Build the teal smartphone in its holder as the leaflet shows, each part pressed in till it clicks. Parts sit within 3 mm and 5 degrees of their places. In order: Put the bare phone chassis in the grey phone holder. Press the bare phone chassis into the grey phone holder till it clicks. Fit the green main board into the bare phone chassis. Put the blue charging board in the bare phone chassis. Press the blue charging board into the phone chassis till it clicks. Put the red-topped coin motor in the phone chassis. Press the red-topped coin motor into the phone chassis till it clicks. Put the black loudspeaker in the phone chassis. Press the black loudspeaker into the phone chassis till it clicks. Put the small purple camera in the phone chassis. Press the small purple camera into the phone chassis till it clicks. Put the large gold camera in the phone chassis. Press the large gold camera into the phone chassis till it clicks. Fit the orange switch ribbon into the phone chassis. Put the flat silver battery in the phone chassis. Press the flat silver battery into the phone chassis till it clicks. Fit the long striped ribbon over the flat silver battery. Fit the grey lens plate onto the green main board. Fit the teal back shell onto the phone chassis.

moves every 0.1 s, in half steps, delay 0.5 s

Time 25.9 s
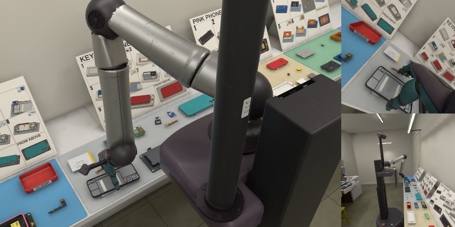C541 R446718424500600499449501586090t515495625i521598626m504602626r487602621l473601604e463583428

hold
hold
hold
hold
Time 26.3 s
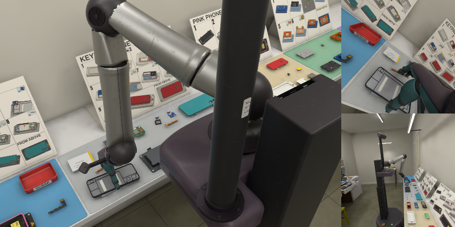C541 R446716424500600499449501586093t515492624i521598627m504602626r487602621l472602604e464581428

R502504500502502500500
R502512500502504500500e496516507
R502524500500506500500e494528509
R502532502500506500500
R503530503500506500500
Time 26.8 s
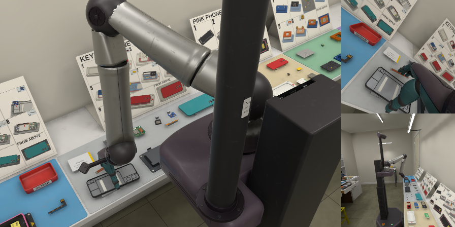C541 R446716424500600499449501586096t515492624i521602625m504602626r487602621l472602604e464581428

R504524501
R502514500
R502508498
hold
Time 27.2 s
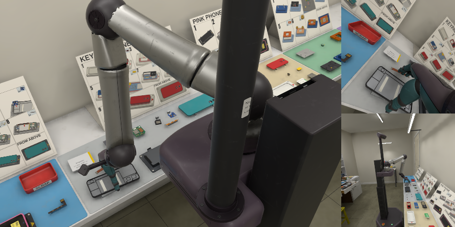C541 R446719424500600500451500587096t515492624i521602625m504602626r487602621l472602604e464583429

hold
R502500500
Rt500505500i500497500m500496500r500495500l500499501
hold
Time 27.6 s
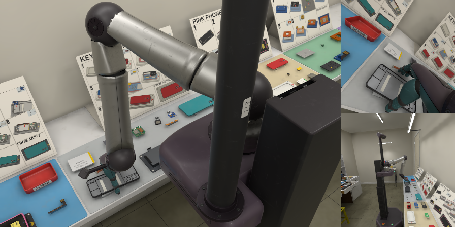C541 R446723424500600500452500588096t515492624i521602625m504602626r487602621l472602604e462588429

Rt500505500i500496500m500496500r500495500l500498501
Rt500504500i500496500m500496500r500495500l500496502
Rt500505500i500496500m500496500r500494500l500496502
Rt500502500i500496500m500495500r500495500l500495502
Rt500499500i500497500m500495500r500494500l500496502
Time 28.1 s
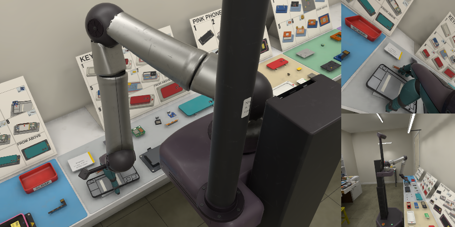C541 R446723424500600500452500588094t515493624i521601626m504602626r487602621l472602604e462588429

Ri501496500m500495500r500495500
Rm500495500r500495500l500491502
Ri500496500m500495500r500495500
Ri500496500m500495500r500495500
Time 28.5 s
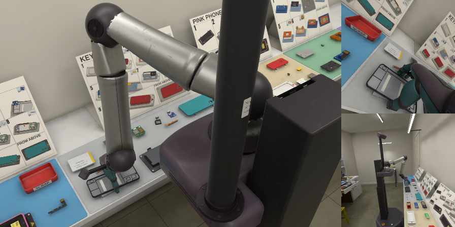C541 R446723424500600500452500588081t515499624i520595626m504596626r487593621l473596607e462588429

Ri500496500m500495500r500500501l500496500
Ri500496500m500495500r500501500l500496500
Ri500496500m500500499
Ri500496500m500501500l500497500
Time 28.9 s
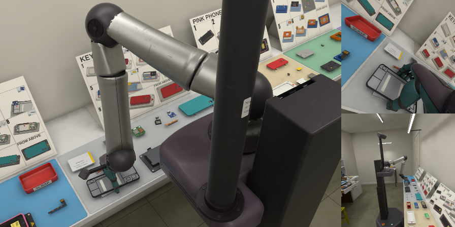C541 R446723424500600500452500588078t515497624i521591626m504589626r487588621l473588609e462588429

Rt500506501i500499500m500498500r500499500l500502500
Rt500515502i500495500m500495500r500498500
Rt500523501i500491499m500493499r500497500
R502496500t500525501i499489500r500497500
R502490500m500493499
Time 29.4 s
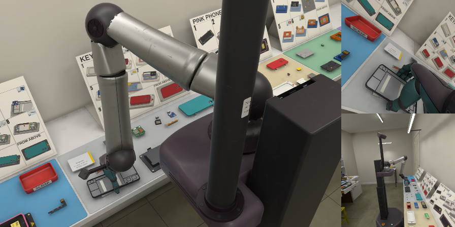C541 R446723424500600500452500588075t515496624i521586626m504586625r487587622l473581610e462588429

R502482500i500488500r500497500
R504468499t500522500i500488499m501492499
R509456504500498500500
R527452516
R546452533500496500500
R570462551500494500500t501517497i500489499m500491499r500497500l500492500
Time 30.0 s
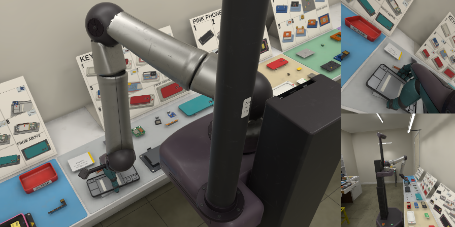C541 R446723424500600500452500588072t516499625i521586626m503586625r487585622l473583610e462588429

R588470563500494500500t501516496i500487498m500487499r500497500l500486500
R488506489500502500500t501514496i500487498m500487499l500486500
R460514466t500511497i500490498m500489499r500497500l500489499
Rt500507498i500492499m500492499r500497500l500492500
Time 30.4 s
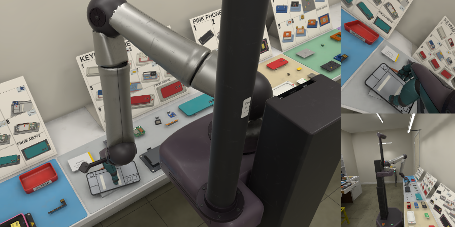C541 R448716426500600500452500588046t516516625i521576625m504579625r487583622l473583610e464582429

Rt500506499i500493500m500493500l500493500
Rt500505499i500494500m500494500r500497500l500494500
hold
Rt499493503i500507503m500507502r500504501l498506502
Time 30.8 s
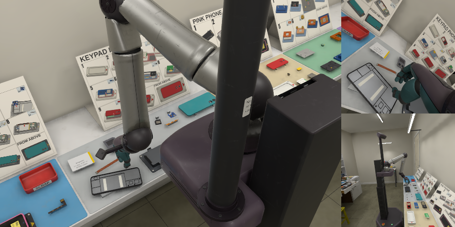C541 R455713431500600500450500587015t517534621i521562623m504566624r487580622l473569610e470577435

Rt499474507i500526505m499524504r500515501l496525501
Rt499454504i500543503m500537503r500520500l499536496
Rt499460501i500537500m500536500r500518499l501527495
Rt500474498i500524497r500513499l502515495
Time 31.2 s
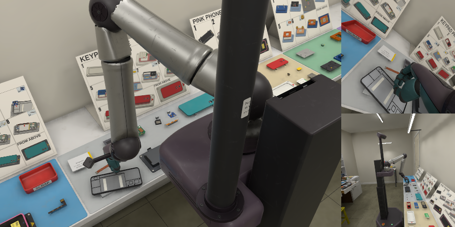C541 R450715427500600500452500587000t517541620i521554623m504557623r487577622l473560609e466579430

Rm500511498l502507497
hold
Ri500501500
Rl500502499
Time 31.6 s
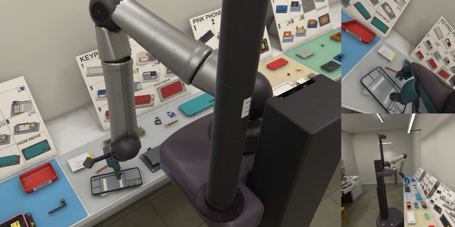C541 R450715427500600500451500587062t515509626i521587628m504585627r487593622l470589609e466579430

hold
hold
hold
hold
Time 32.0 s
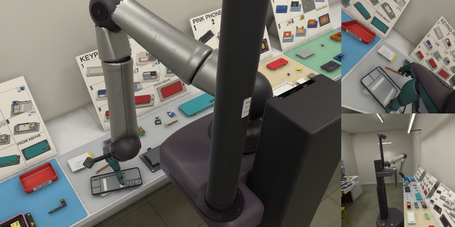C541 R450715427500600500451500587095t515492624i521602625m504602625r487602622l472599605e466579430

hold
R502502498500504500500
R501506496500510500500
R498518489500520502500e488526497
R498526483500530502500e483538494
R497532479500534502500
R499532479500534500500
R499528485500524500500
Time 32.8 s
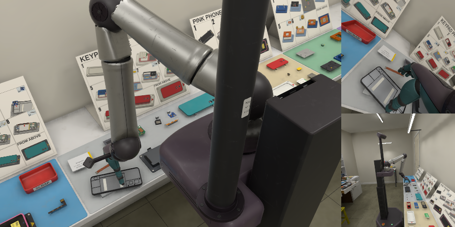C541 R450715427500600500452500588096t515492624i521602625m504602625r487602622l472601604e466579430

R502522492
R503516497
Rt500505500i500497500m500495500r500496500
R502504500
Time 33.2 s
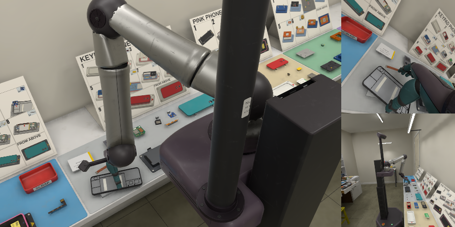C541 R449718425500600499464500593096t515492624i521602625m504602625r487602622l472601604e464584429

Rt500505500i500496500m500495500r500496500
Rt499504500i500496500m500495500r500495500
Rt499505500i500496500m500495500
Rt500505500i500496500m500495500r500495500
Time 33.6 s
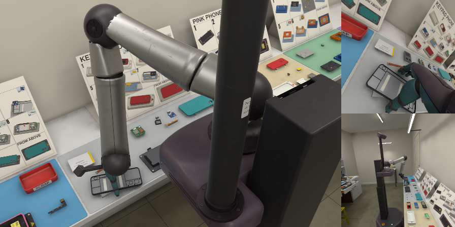C541 R449723423500600499474501597096t515492624i521602625m504602625r487602622l472601604e461589428

Rt500499500i500497500m500495500r500495500l500504498
Rt500498500i500496500m500495500r500495500
Rm499500500r500495500
Ri500496500m500501500r500495500
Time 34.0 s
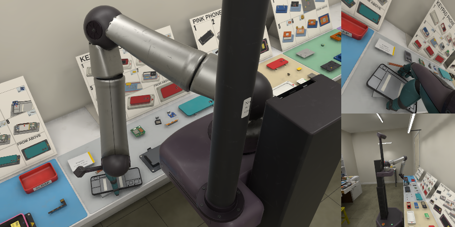C541 R449723423500600499474501597084t515498624i521597626m504596625r487597622l472601604e461589428

Ri500497500r500495500
Ri500496500r500501500
Ri500496500
Rt500502500i500501500r501500500
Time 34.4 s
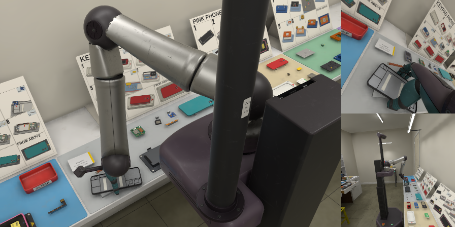C541 R449723423500600499474500597077t515499624i521592626m504590625r487591622l472604602e461589428

Rt500511501i500497500m500497500r500499500
Rt501519501i500493500m500495500r500498500l500499500
Rt501523501i500488500m500494500r500497500l500499501
R502494498t501521500r500496500
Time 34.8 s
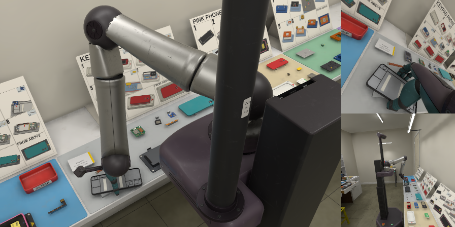C541 R449723423500600499474501597077t515498624i521588626m504591625r487587622l472605602e461589428

R502486498t500522500i500486500m500494500
R504474501
R504462501
R514454509502496500500m500494499
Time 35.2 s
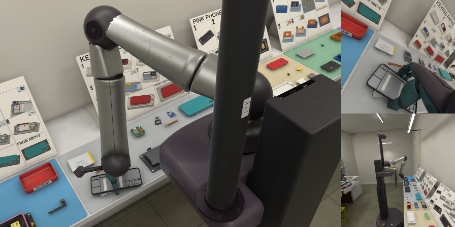C541 R449723423500600499474501597073t515501625i521589626m504589625r488588622l472604602e461589428

R532452524500490500500
R554456541500486500500
R575464558500482500500
R592474572500480500500
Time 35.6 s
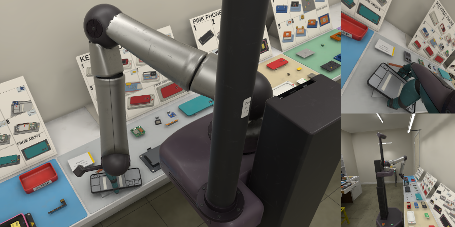C541 R449722423500600499474501597072t515502625i521588626m504589625r487588622l472604603e462588428

R604480583500478500500
R613486589500478500500
R619492591500478500500
R615500588500478502500
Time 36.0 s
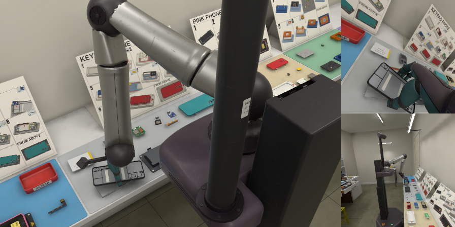C541 R452715426500600500470500595072t515502625i521588626m504589625r487587622l472603603e465580430

R609506582500478502500
R595514571500480502500
R579520557500482500500
R556524541500486500500
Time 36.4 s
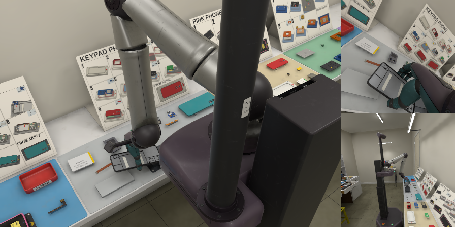C541 R465711437500600500461500592071t515502625i521588626m504589625r487587622l472603603e475576440

R535524524
R518520510500494500500
Rt499521499r501496500
hold
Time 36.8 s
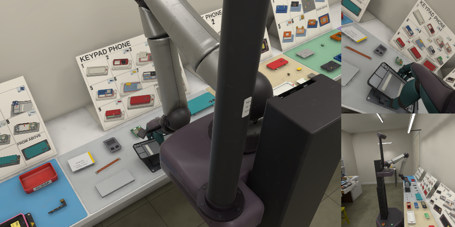C541 R485712452499600500448500586071t515502625i521588626m504589625r487587622l472603603e489577454

hold
hold
hold
hold
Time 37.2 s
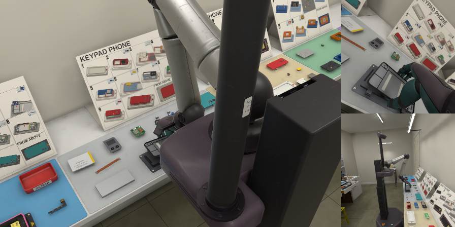C541 R492716458500600499443500582071t515502625i521588626m504589625r487587622l472603603e495581460

R500500500
hold
hold
hold
R500498498
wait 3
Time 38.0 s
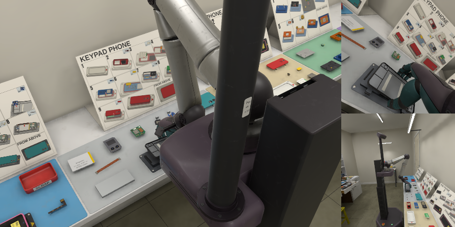C541 R493717458500600500442500582072t515501625i521587626m504588625r488587622l472603603e496582460

R498500491507498489500
R495502485511496480500
R495508485511496480500
R498512489t501522500m500495500r500497500
R501512496
R502512498
R502510498
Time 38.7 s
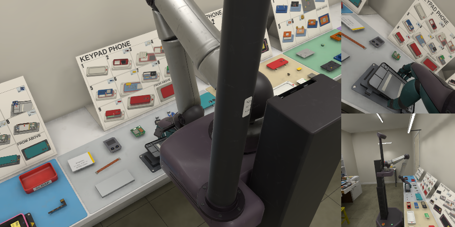C541 R492717458502600501442500582072t515501624i521587626m504588625r488587622l472603603e495582460

R502508498
hold
R502504500t501516501i499491500m500496500
Rt500505500i500497500m500499500r500499500
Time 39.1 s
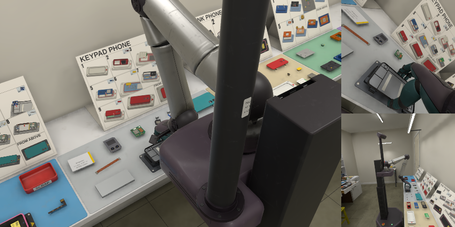C541 R492718456509599505441502581072t515501625i521587626m504588625r488587622l472603603e487584455

Rt500499500i500501500m500501500r500501500
Rt500497500i500503500m500504500r500504500
Rt500496500i500505500m500506500r500506500
Rt500491499i500510500m500512500r500514500
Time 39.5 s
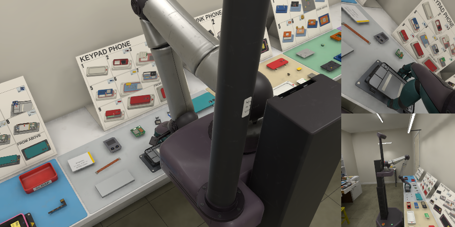C541 R492720456509599505441502581072t515501625i521587626m504588625r488587622l472603603e486586456

Rt500494500i500509500r500511500l500501500
Rt500497500i500507500m500506500
hold
Rl500499501
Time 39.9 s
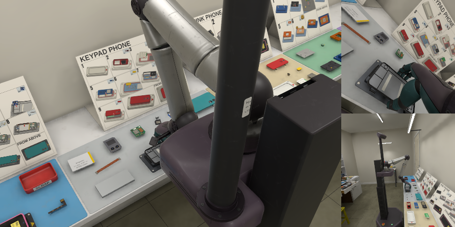C541 R492720456509599505441502581077t515498624i521590626m504591625r488589622l472603603e486586456

Rl500498501
R502496498
R502494498
R502486498
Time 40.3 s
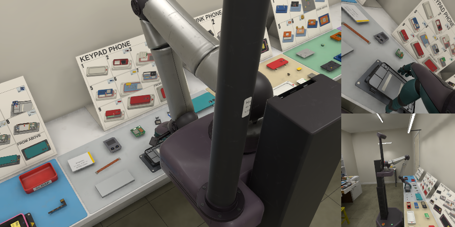C541 R492720456509599505441502581095t515491624i521601626m504601626r488601622l472603603e486586456

R500478498
R500468498
R502462500
R502464498
R502470500
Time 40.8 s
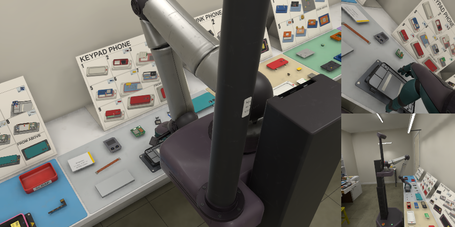C541 R492720456509599505441502581094t515492624i521601626m504601626r488601622l472601604e486586456

R502480500
hold
hold
R502498498
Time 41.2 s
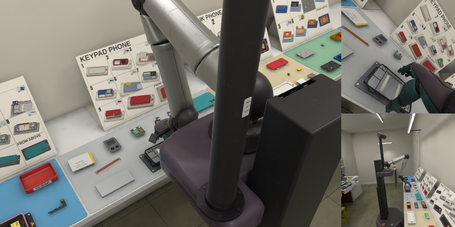C541 R492716456509599505441502581094t515492624i521601626m504601626r488601622l472601604e487581454

hold
hold
Rm500499500
Rt500499500i498502499m500483498r500493500l500499501
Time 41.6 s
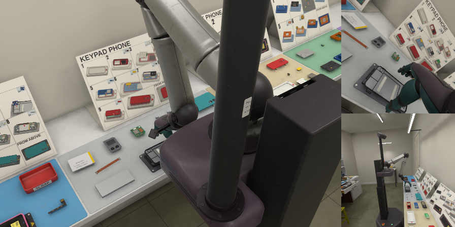C541 R492712456509599505441502581094t515492624i521601626m504601626r488601622l472601604e488577453

Rt500498499i496503498m500457484r500464493l501483505
Rt500496499i495504498m502447461r501444471l505451497
Ri496504499m502463454r502450449l507440471
Rm502485466r502474456l505459450
Rr501496475l501488459
Rm500499495r501500492l500500483
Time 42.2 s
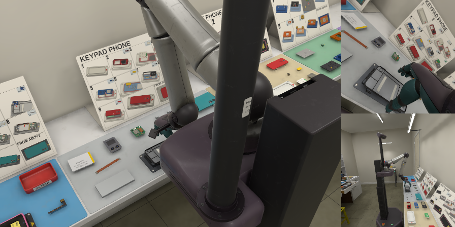C541 R492712456509599505441502581092t515492624i520601626m504597625r488600622l472601604e488576453

Rr500501496l500501496
R502502500500500502500t500511501i500490501r500500497l501500497
R502504500499500504500r500500498
R504510501499500506500t500513501i500488500
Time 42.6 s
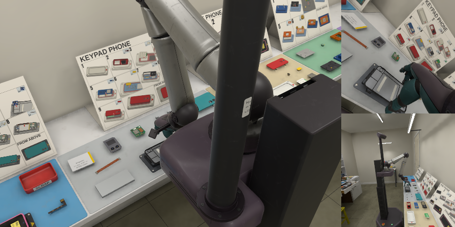C541 R492712456509599505441502581072t515488623i515606624m506545579r489540576l479538580e488576453

R505518503498500508500t500510496i500489491
R507528504498500510500t500511490i500488486
R509534504495500511500t501513483i501488484
R509532504495500513500i501490490
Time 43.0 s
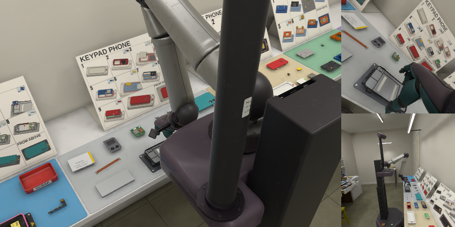C541 R492712456509599505441502581068t515490624i515602625m506544574r490541567l479539561e488577453

R507526504497500512500t501511491i502490496
R506520501498500510500t501511497i501491499
R504516501t501510499i502488500
R502516498t501509500i501488500
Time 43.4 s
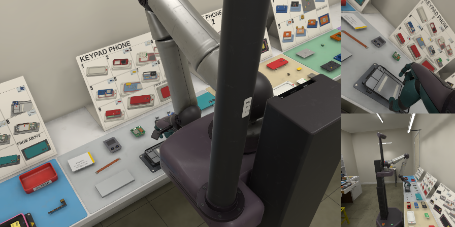C541 R492715457505600503441500581039t515509618i515582615m506544574r490540566l479539559e490580456

R502514498i500495500
R500512500t500504500i500495500
R502510500t500506500
R502510500t500501499i501497499
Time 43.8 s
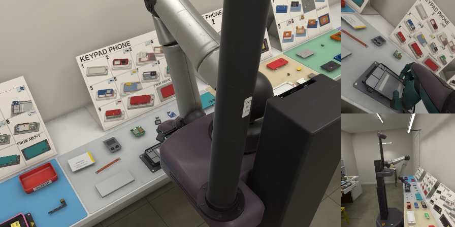C541 R493720457499600502441498581019t517522607i517569608m506544574r490540566l479539559e494587461

R502512498t500502497i501493497m500500498r500500498l500501499
R502514498t501506496i502490495m500500497r500500497l500500497
Rt501509496i502489495m500500497
Rt501509497m500500497r500500497l501500497
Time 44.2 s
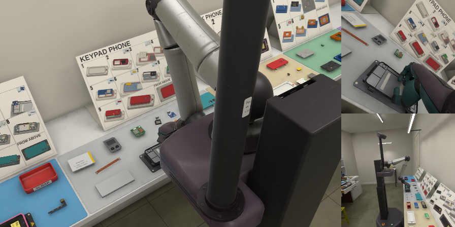C541 R493722457498600501441498581007t517530607i518561608m506543574r490540566l479539559e495590462

Ri500497500m500500497r500500497l501501497
R504506493t499497502i498509505m500500502r500500502l500500503
R502498498500500500500t500497503i498511506m500501503r500500502l499500503
Rt500497503i498511506r500499503
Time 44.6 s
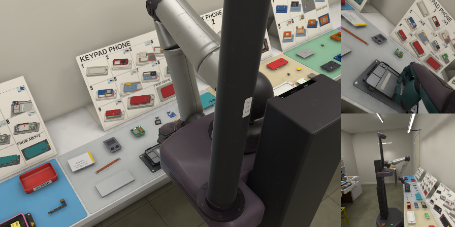C541 R493723458498600501441498581000t518534604i519553605m506543572r490540564l479539558e495590462

Ri498510505m500500502r500500502l500500502
Ri498508504
R500502502i498508504
Rt500498501i498509504m500500501
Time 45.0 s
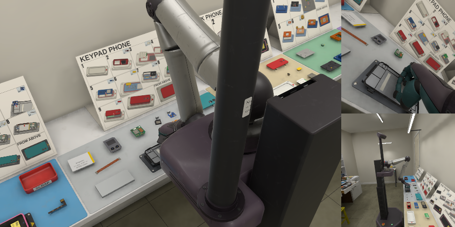C541 R493723458498600502441497581000t518538604i519553605m506543570r490540563l479539557e495591463

R502496502498500498500i498510504
R502490500
R502480500i498509503
R500474502
R497462505500500498500i499504501
R487458511t500497500i501498498
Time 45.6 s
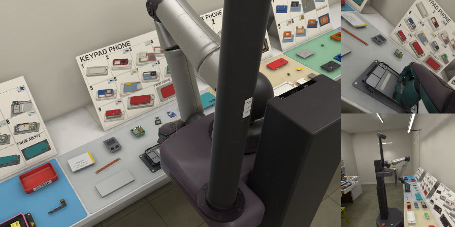C541 R493722458497600502441497581000t518536606i518558607m506544573r490540566l478539560e495591463

R465458527i501496497
R440464548500502500500t499493501i500500497
R414474571t500494500
R399488584t500496500
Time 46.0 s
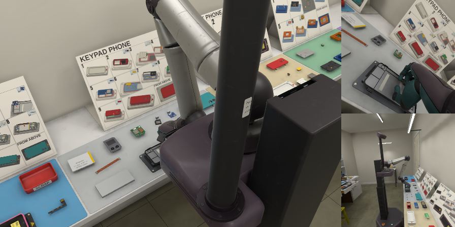C541 R493720458498600502441498581006t518534607i517567611m506544574r490540566l478539560e495588462

R389502590i500501500
R395514585
R410526572502502500500
R432534556
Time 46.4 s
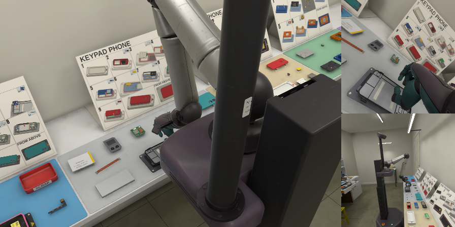C541 R488714462499600502441498581009t518531607i518565608m506544574r490540566l478539560e494578458

R455536535
R477530521
R490520508
hold
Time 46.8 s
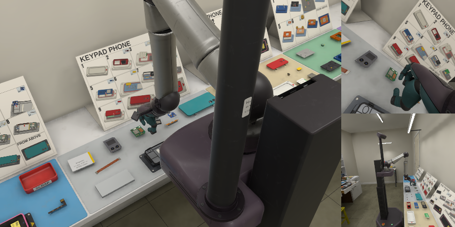C541 R472714476499600501442499581014t518527607i517567608m506544574r490540566l478539560e491575454

hold
hold
hold
hold
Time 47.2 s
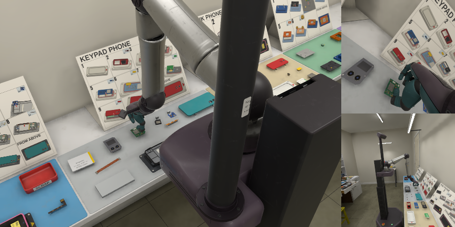C541 R462719483499600502442498582014t518527607i517567608m506544574r490540566l478539560e487581454

hold
R505502497
R507508495
R512516492
R512522492
R510524494
R507520495
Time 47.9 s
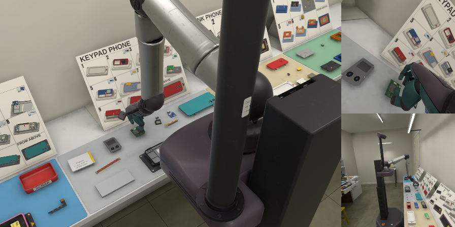C541 R462721484499600502442498582014t518527607i517567608m506544574r490540566l478539560e486582454

R504514499
hold
hold
hold
